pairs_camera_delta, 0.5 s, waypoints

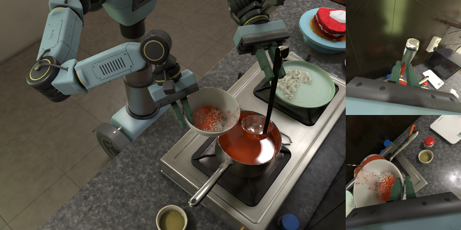R 35 17 793, 35 84 41, -90 43 -10, 11. L 227 -92 683, 24 91 -33, -97 19 -15, 16. Camera 939, -1 -59 -81

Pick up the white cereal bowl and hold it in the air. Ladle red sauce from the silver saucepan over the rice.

R: position x=+0 y=-1 z=-1 rotation rx=+0.1 ry=+0.4 rz=-0.3 grip=-11 | L: position x=-2 y=+44 z=+46 rotation rx=+2.6 ry=+0.4 rz=+0.2 grip=-15
